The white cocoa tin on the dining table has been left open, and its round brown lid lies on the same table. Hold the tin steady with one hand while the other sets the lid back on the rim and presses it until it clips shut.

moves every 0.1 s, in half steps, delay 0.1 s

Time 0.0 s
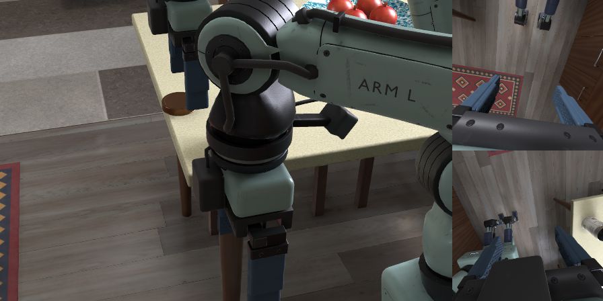C535 R485603431500600500475500597094e559554439 L502608353500600500525500403094e569556319

hold
R501502507500502500500 L502504510504498497500
R505508518500508500500 L502512528507494495500
R510516538500516500500 L505524558514488489500
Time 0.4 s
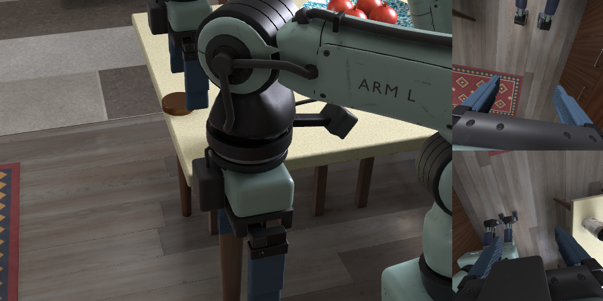C535 R485603431500600500475500597094e559554440 L502608353501600501526501403094e568556320

R514524558500522500500 L507538593522480482500
R518530576500528500500 L511548617528476476500
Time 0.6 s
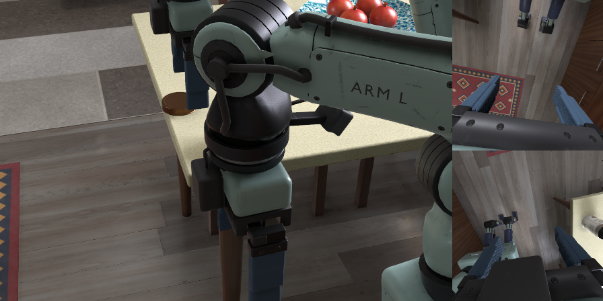C535 R486605434500600500480500598094e561553440 L503610359504600505530504405094e566557322

R519532583500530500500 L511552631530474475500
R520534586500532500500 L510552632532474476500
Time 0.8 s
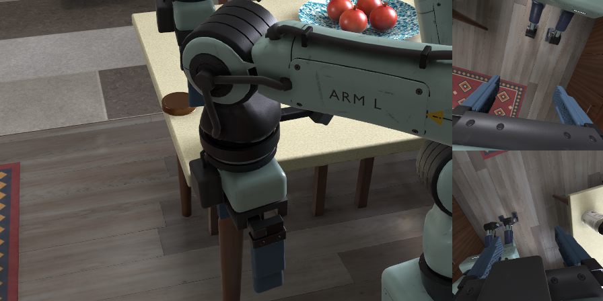C535 R487607441500600500489500599094e563553440 L504614369511598514537509408094e562559325

R521534584500532500500 L509552634532474476500
R521534584500532500500 L507552633533472474500
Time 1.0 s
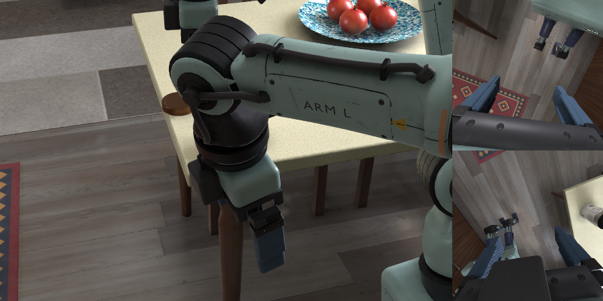C535 R489610449500600500498500600094e564553441 L504619381516596524545515412094e558561328

R521534584500532500500 L507552633533472474500
R520534586500532500500 L507550633533472474500
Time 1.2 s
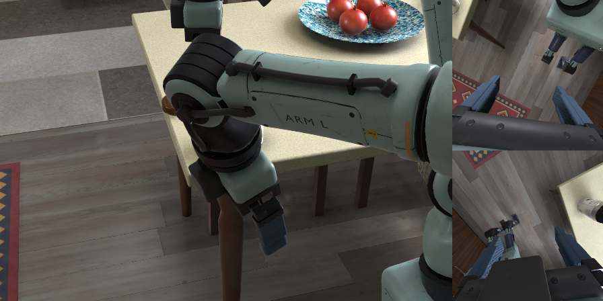C535 R491613456500600500508500600094e564553441 L505624392521591535554519418094e554563331

R521534584500532500500 L507550633533472474500
R523534585502532501500 L507550633533472474500
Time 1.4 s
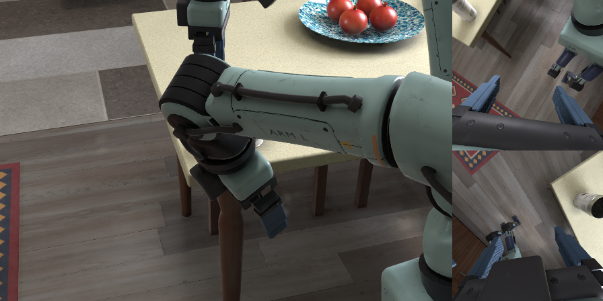C535 R492616461500600499515501599094e564553441 L506627401524587543560521423094e552565333

R521534584502532501500 L506550632533472474500
R521534584500532500500 L506550632532474476500
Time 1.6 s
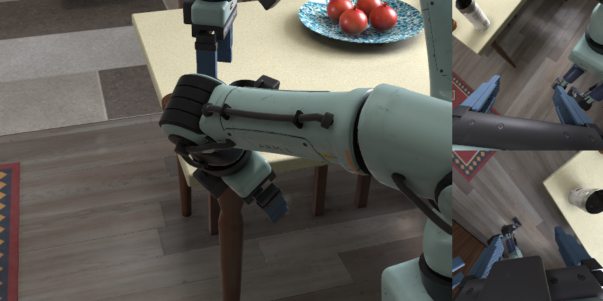C535 R494619469500600500525500597094e564553442 L506631412527581553568523430094e548568336

R520534586500532500500 L504548631532474476500
R520534586500532500500 L503548633534472477500
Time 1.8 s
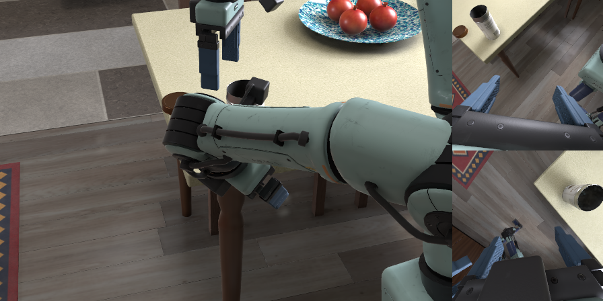C535 R496622476500600500534500594094e562554442 L507636424528573562575524438094e544572339

R520536586503530499500 L501548632535472475500
R521534584503530499500 L502548631533472474500
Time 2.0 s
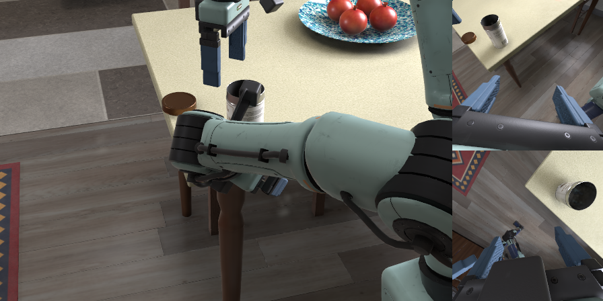C535 R498625486500600499545501589094e558556444 L507641438528562573583524449094e538580345

R521534584500532500500 L502546631532472476500
R521534584500532500500 L500546630532472476500
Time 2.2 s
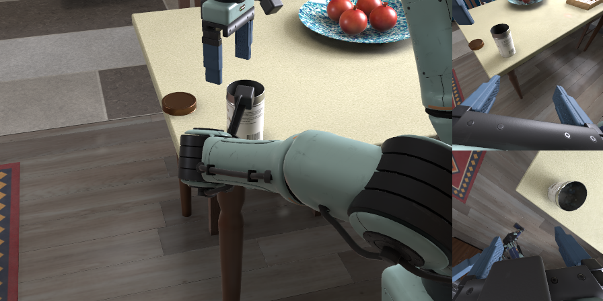C535 R500628493500600500553500585094e555557446 L508645450526553581588521458094e534587349

R520534586500532500500 L500546630532472476500
R520534586502532501500 L501548628533472474500
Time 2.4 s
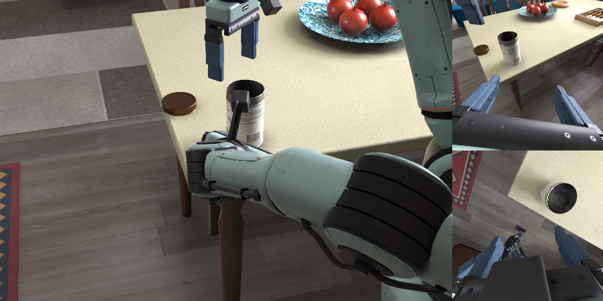C535 R502631500500600500561500579094e552559448 L508649461523543587593518467094e530596353

R520534586502532501500 L499546627533472474500
R519532579500530500500 L499544618532472476500
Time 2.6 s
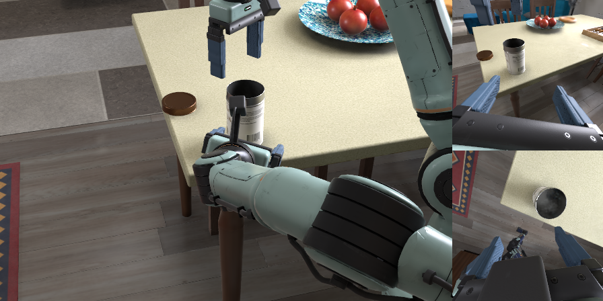C535 R503634506500600500567500574094e550561449 L508652470520536591595514474094e528601355

R517528569500530500500 L497536606531472478500
R514522554500526500500 L496528581528476480500
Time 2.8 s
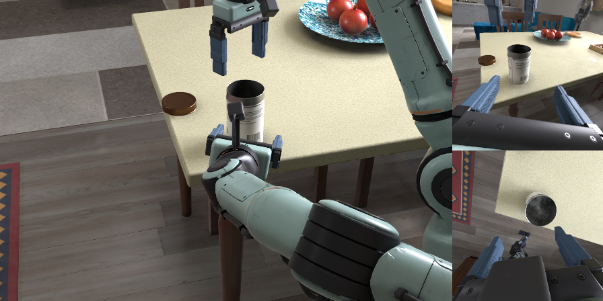C535 R505637515500600500575500566094e544566454 L508657483513523596599507485094e526618363

R511516537502520501500 L495520555521482486500
R505508521 L496510531513488491500
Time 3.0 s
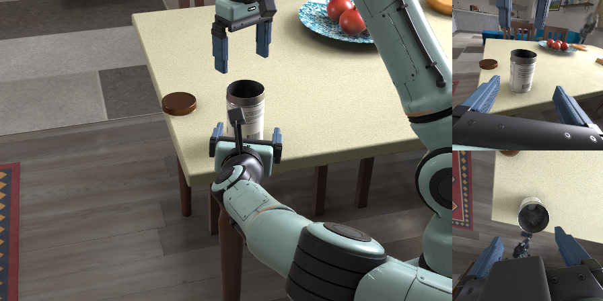C535 R506639519500600500580500560094e543568456 L508659490508514599600502492094e527627365

R502504510
R501500503500502500500 L498502504
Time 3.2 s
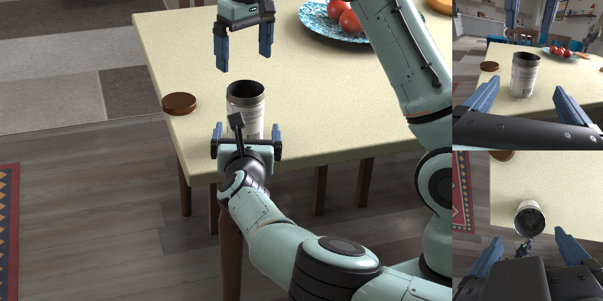C535 R506640521500600500582500557094e542568456 L508660492505511599600500495094e527631366

R500500500
hold
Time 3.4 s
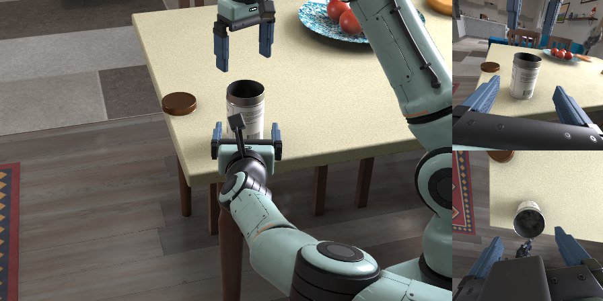C535 R507640521500600500582500557094e542568456 L507660492504510599600500496094e527631366

hold
R500508500
R502520501
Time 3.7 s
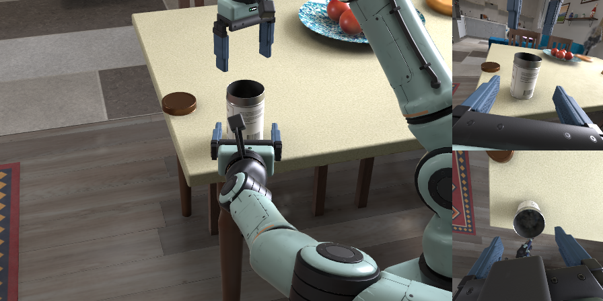C535 R506640521500600500582500557094e542569456 L507660492504510599600500496094e527631366

R504540500
R505560503
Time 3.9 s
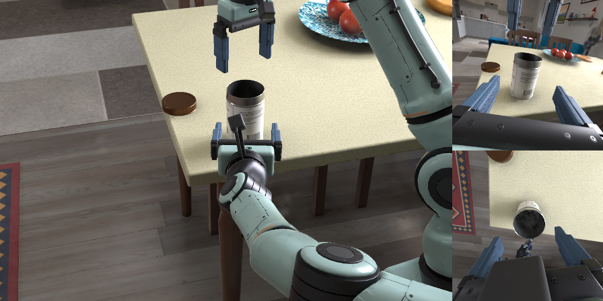C535 R507641521500600500582500557094e542569457 L507660492504510599600500496094e527631366

R506572501
R504576502
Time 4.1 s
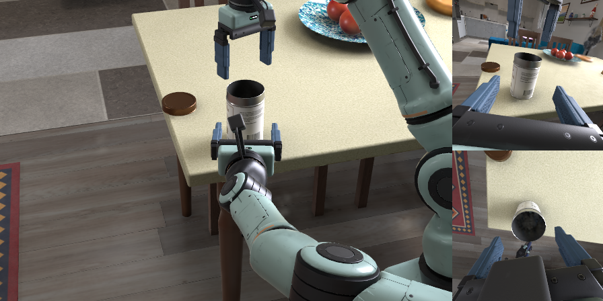C535 R507645521500600500582500557094e542569457 L507660492504510599600500496094e527631366

R503568499
R500556500
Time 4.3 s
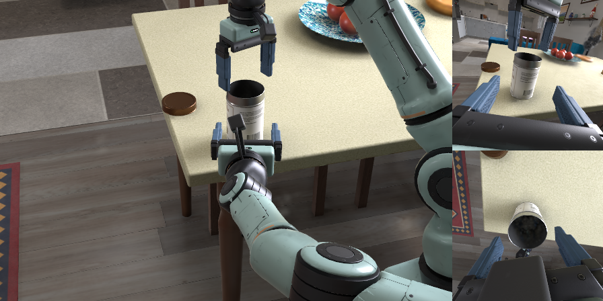C535 R508654521500600500582500557094e540572458 L507660492504510599600500496094e527631366

R500542500
R500528500
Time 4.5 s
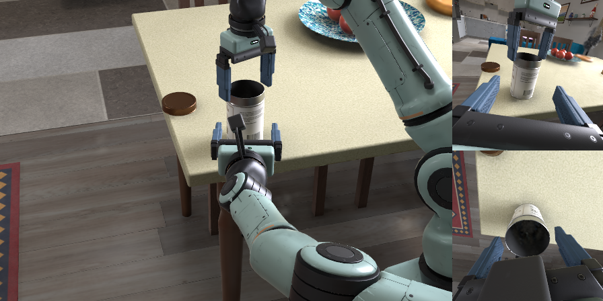C535 R508659521500600500582500557094e539573459 L507660492504510599600500496094e527631366

R500516500
hold
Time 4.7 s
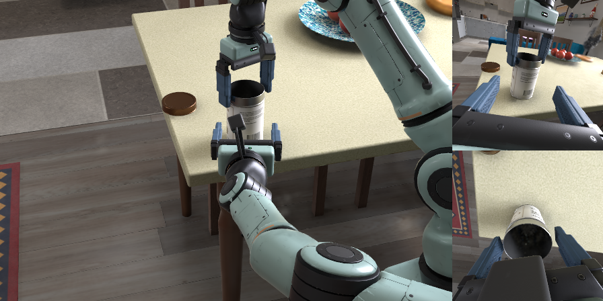C535 R508661521500600500582500557094e538573459 L507660492504510599600500496094e527631366

hold
R500500500500500500460
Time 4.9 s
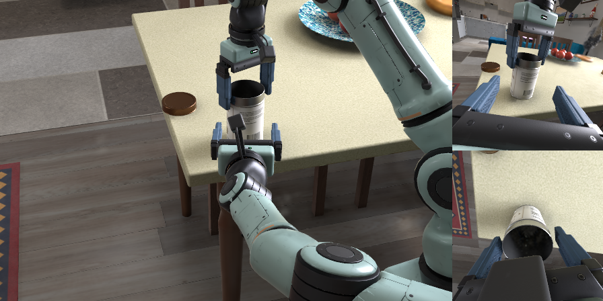C535 R508661521500600500582500557094e538573460 L507660492504510599600500496094e527631366

R500500500500500500460
R500500500500500500460
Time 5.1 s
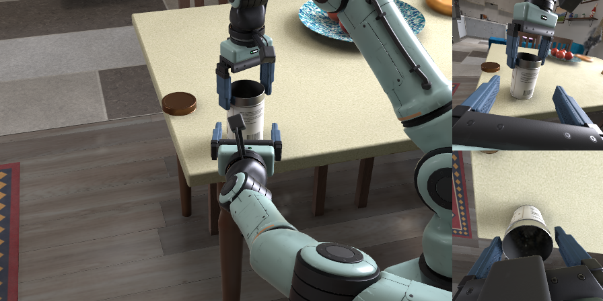C535 R508661521500600500582500557090e538573460 L507660492504510599600500496094e527631366

R500500500500500500460
R500500500500500500490
R500500500500500500490
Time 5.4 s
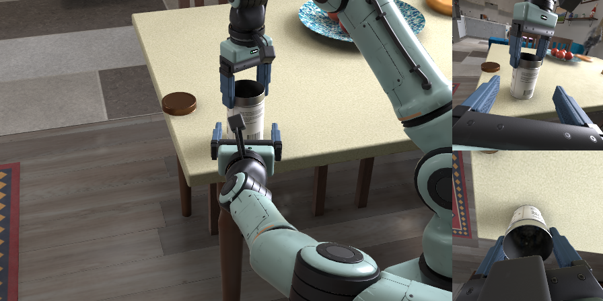C535 R508661521500600500582500557077e538573459 L507660492504510599600500496094e527631366

R500500500500500500490
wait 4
R500496500 L502502510500498500500
R501494498 L504508520500496500500
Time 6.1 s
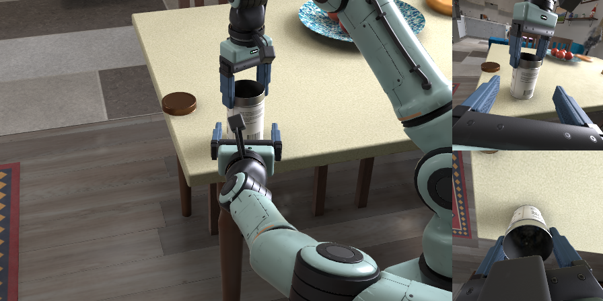C535 R508661521500600500582500557077e538573459 L507660493504510599600500496094e527631366

R504492488 L509516540500492500500
R504492478 L510522556500488500500
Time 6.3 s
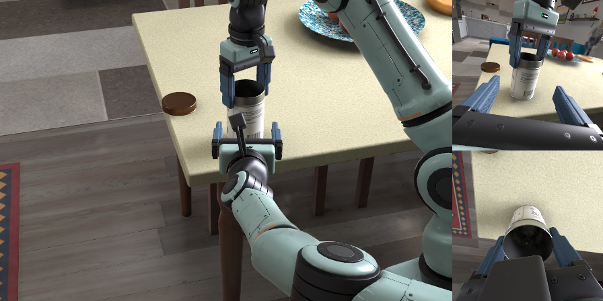C535 R508661521500600500582500557077e539573459 L508662495502510599600500498094e528633369

R504494464 L511528568500484500500
R504494460 L506530572500482500500
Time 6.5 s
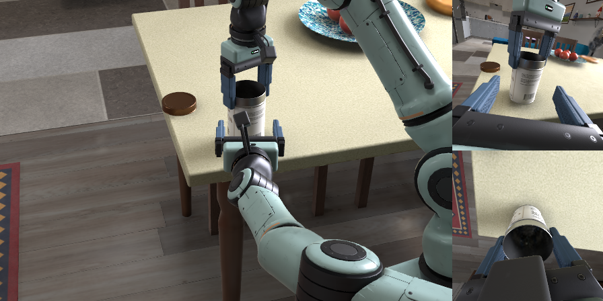C535 R508660518500600500582500557077e540571457 L509664501498510599600500502094e531637374

R506498461 L502530568500480500500
R505500467 L497524559500478500500
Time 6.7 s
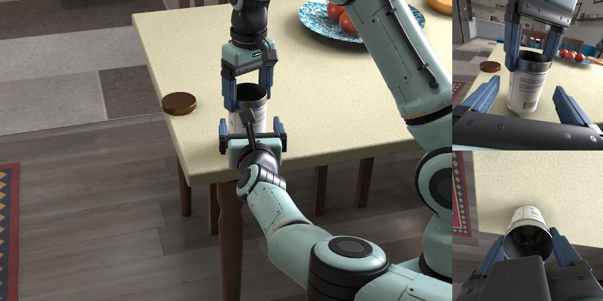C535 R509660515500600500582500557077e541569456 L509666507493510599600500507094e536641380

R504504478 L494518548500480500500
R502504487 L493514537500482500500
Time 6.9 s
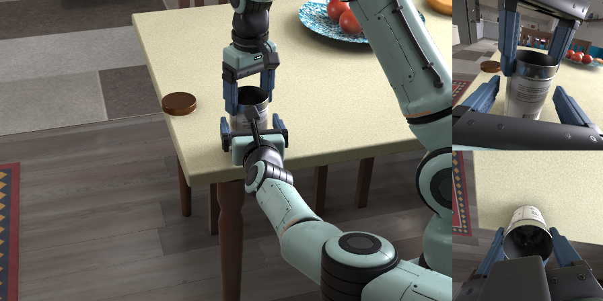C535 R509661512500600500582500557077e542567455 L509668512486510599599500514094e541645385

L493508528500486500500
L496506518
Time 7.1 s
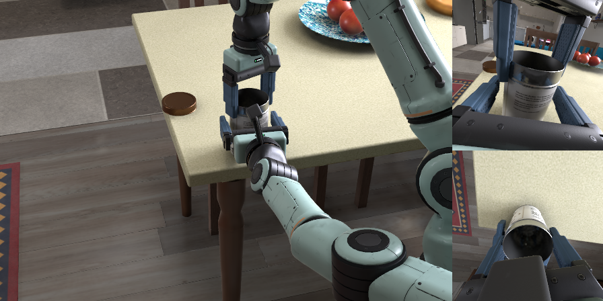C535 R509661512500600500582500557077e542567454 L508669515482510598598500518094e545647389

R500500500
hold
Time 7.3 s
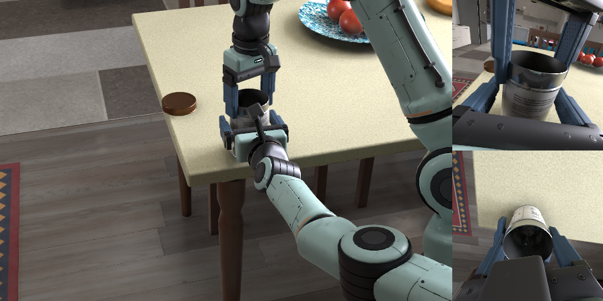C535 R509661512500600500582500557077e542567454 L508669516481510598598500520094e546647390

hold
L500500500500500500460
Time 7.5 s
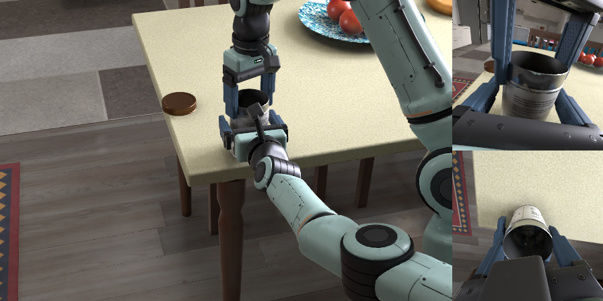C535 R509661512500600500582500557077e542567454 L508669516480510598598500520094e547647391

L500500500500500500460
L500500500500498500460
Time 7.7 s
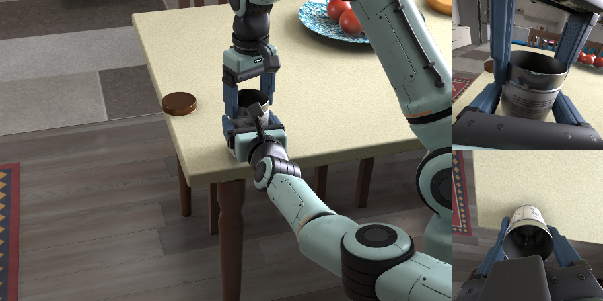C535 R509661512500600500582500557077e542567454 L508669516480510598598500520079e547647391

L498500499500498500490
L498500499500500500490
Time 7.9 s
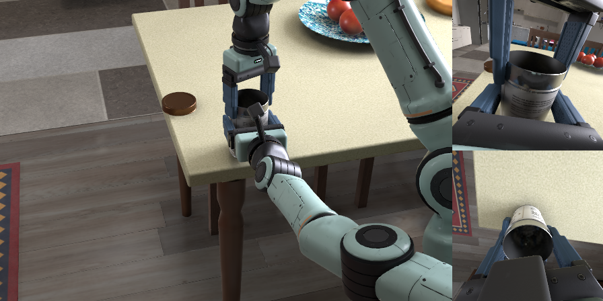C535 R509661512500600500582500557077e542567454 L508669516480510597598500520079e547647390

L498500499500500500490
hold
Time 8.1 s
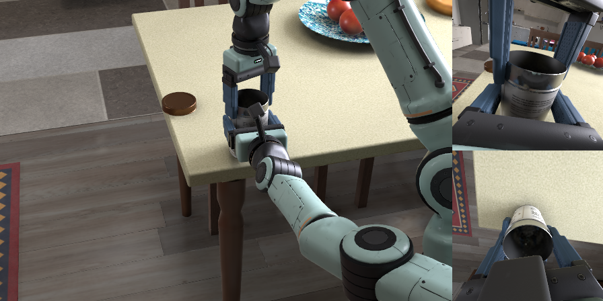C535 R509661512500600500582500557077e542567454 L508669516480510597598500520078e547647391

hold
hold
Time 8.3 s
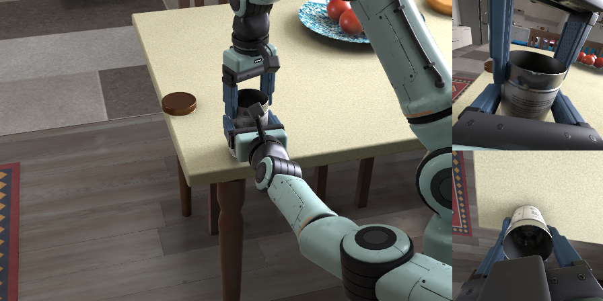C535 R509661512500600500582500557077e542567454 L508669516480510597598500520078e547647390

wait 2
R503500499498500499517
hold
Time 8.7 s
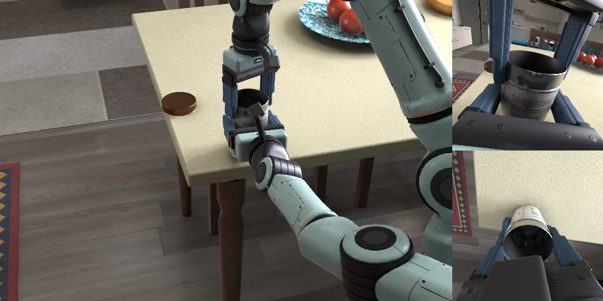C535 R509661512500600500582500557081e542567454 L508669516480510597598500520078e547647390

hold
hold
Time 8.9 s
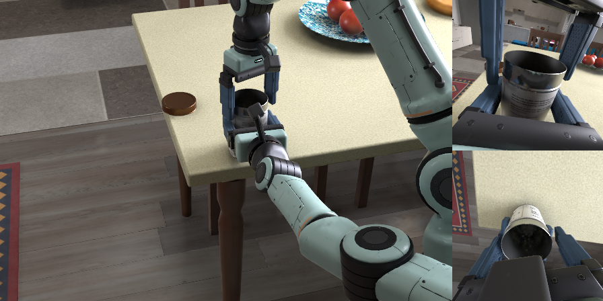C535 R509661512500600500582500557094e542567455 L508669516480510597598500520078e547647390

R498498499
R498496499
R500486500
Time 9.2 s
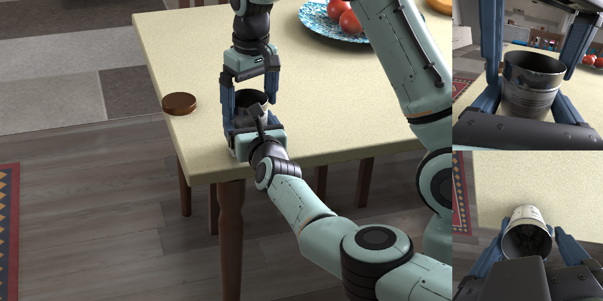C535 R509661512500600500582500557094e542567455 L508669516480510597598500520078e547647390

R500472500
R499456502
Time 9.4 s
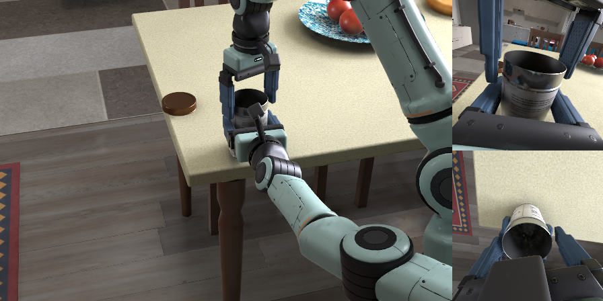C535 R509660512500600500582500557094e542567454 L508669516480510597598500520078e547647390

R496442503
R492444507
